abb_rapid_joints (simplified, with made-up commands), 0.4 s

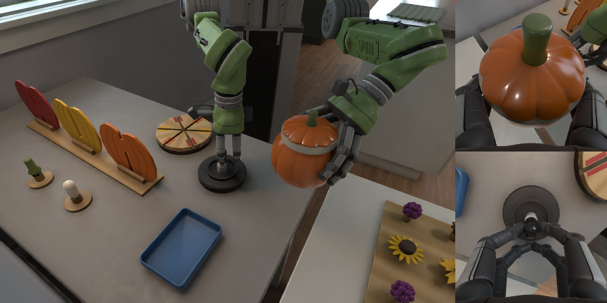R joints -19 -22 53 65 140 118 -27, 423 -80 80, 0 0 -100, -99 -11 0, 19, tips 18 -17 146, 18 18 146, -18 6 141, -18 -6 141. L joints 8 -19 46 76 75 -105 54, 510 89 172, 29 -63 -72, -90 -43 0, 123, tips 19 70 147, 18 -69 146, -18 -67 147, -18 67 147. Torso joints 793. Base. Camera 923 -36 528, -75 -7 -66, -9 100 0
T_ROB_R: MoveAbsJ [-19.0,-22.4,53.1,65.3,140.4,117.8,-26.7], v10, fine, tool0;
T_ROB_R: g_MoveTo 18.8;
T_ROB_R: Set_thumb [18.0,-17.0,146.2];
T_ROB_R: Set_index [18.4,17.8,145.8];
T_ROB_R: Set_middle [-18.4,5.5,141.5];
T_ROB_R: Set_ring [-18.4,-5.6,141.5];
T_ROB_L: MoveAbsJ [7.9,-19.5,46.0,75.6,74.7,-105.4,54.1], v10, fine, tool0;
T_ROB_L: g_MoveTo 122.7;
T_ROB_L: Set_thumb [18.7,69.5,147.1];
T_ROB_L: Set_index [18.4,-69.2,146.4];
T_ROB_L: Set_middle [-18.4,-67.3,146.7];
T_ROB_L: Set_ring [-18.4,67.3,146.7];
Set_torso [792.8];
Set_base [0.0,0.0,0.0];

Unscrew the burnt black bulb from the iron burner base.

T_ROB_R: MoveAbsJ [-18.4,-28.4,59.6,63.4,141.4,116.0,-77.2], v80, fine, tool0;
T_ROB_R: g_MoveTo 3.8;
T_ROB_R: Set_thumb [17.8,1.1,138.3];
T_ROB_R: Set_index [18.4,-6.6,135.2];
T_ROB_R: Set_middle [-18.4,-4.9,136.2];
T_ROB_R: Set_ring [-18.4,5.4,135.6];
T_ROB_L: MoveAbsJ [8.0,-19.7,46.2,75.9,74.9,-105.6,54.2], v10, fine, tool0;
T_ROB_L: g_MoveTo 107.6;
T_ROB_L: Set_thumb [17.1,47.3,151.3];
T_ROB_L: Set_index [20.4,-23.3,148.9];
T_ROB_L: Set_middle [-16.4,-26.5,148.7];
T_ROB_L: Set_ring [-16.4,25.1,148.8];
Set_base [0.1,0.1,0.0];
